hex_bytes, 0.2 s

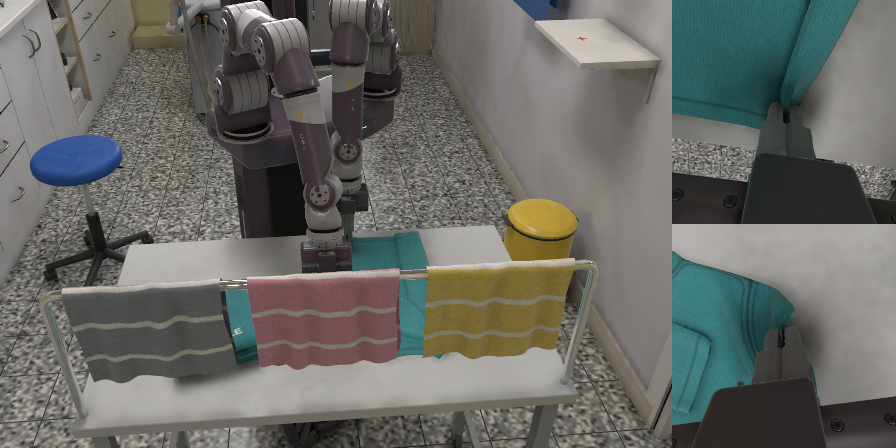R -24 836 940, 3 94 -34, -100 0 -8, 4. L 14 868 1213, 0 100 -10, -100 -1 -8, 4. Base. Camera 1696, -1 57 82, 100 1 0

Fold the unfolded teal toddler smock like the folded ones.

84471373C7D182F7F5EE880C7CE7AC7878047F4FFF800800800
